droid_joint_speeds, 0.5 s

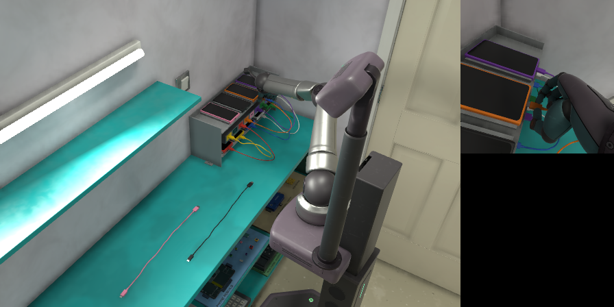R joints 61 66 50 60 89 -51 -78, 622 -498 991, 34 -4 -94, -1 -100 4, 2, tips 15 34 106, 19 57 108, 6 45 62, -10 43 56, -22 42 51. Torso joints 725. Base. Camera -342 1022 2165, 46 -61 -64, -79 -61 1

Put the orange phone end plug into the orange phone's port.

[-0.03, 0.01, -0.01, -0.03, -0.01, -0.03, 0.03, 1.00, 0.002, 0.006, -0.002, -0.001, -0.006, -0.003, 0.000, 0.000, 0.000, 0.000, 0.000, 0.000, 0.000, 0.000, 0.000, 0.000, 0.000, 0.000, 0.000]
